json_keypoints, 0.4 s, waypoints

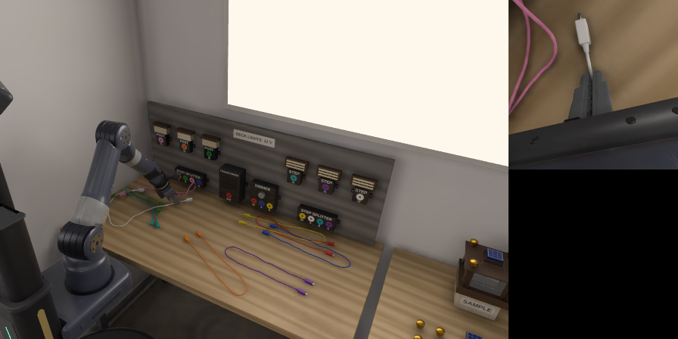R 608 45 15, 41 -24 -88, -50 -87 0, 3. Base. Camera -563 -925 1037, 78 38 -49, 46 -89 4
{"arm": {"points": [557.9, 73.1, 120.8, 613.4, 54.7, 15.3, 602.0, 34.9, 15.3]}, "base": [0.0, 0.0, 0.000]}

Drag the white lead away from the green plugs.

{"arm": {"points": [538.3, 75.5, 169.0, 593.0, 56.5, 63.4, 583.1, 39.1, 63.3]}, "base": [0.0, -0.3, 0.000]}
